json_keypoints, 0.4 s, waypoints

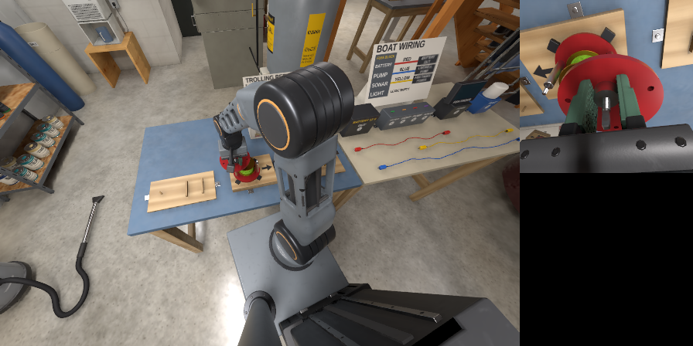R 412 80 982, -1 1 -100, 16 99 1, 25. Base. Head -22 58. Camera 4 141 1536, 49 -20 -85, -37 -93 0
{"arm": {"points": [413.1, 78.4, 1102.4, 408.0, 57.4, 982.3, 415.4, 101.8, 982.6]}, "base": [0.0, 0.0, 0.000], "head": [-0.383, 1.013]}

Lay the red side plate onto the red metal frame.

{"arm": {"points": [409.2, 37.9, 1098.7, 406.7, 28.4, 978.6, 410.0, 48.2, 978.7]}, "base": [0.0, 0.0, 0.001]}
